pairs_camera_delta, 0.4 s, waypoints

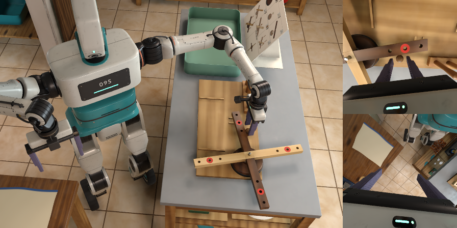R -374 153 1220, -1 61 79, 89 -35 29, 128. L 352 63 1622, -1 62 79, -12 -78 61, 47. Base. Camera 2225, 1 -61 -79

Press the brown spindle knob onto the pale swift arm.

R: position x=+0 y=+0 z=+0 | L: position x=+0 y=+16 z=+20 rotation rx=+0.0 ry=+0.1 rz=+0.1 | base forward=+0 left=+0 turn_left=+0.0
